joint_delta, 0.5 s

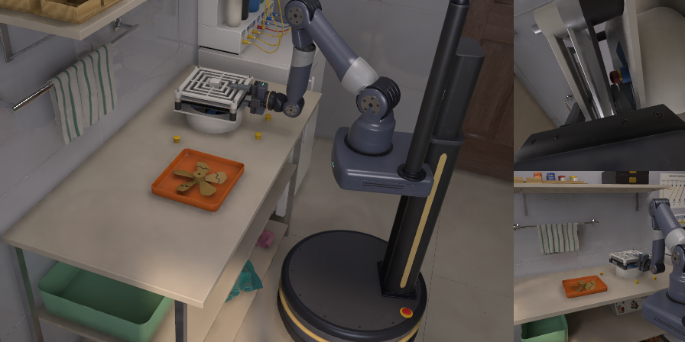R joints 30 61 115 -18 -87 91, 537 -194 124, 98 -21 1, 1 0 -100, 44. Torso joints 501. Base. Camera 402 1614 1087, 1 -81 -58, -100 -6 7

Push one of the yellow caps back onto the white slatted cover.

R500498502500504500512 B500500500
